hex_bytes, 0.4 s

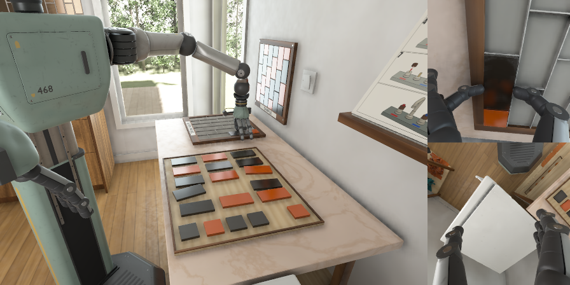R -238 230 213, 0 100 0, 50 0 87, 126, tips 0 -75 145, 23 74 147, 0 74 147, -23 74 147. L 133 501 1146, 0 100 -3, -25 3 97, 46, tips 0 32 129, 23 -101 130, 0 -31 131, -23 -101 129. Base. Camera 520, 0 44 90, 100 0 0

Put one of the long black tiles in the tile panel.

8008008008008008000008008008008008008008008008008008008008047CC70D7FC80F80D9CE800800800800800800800800800800800800800800800
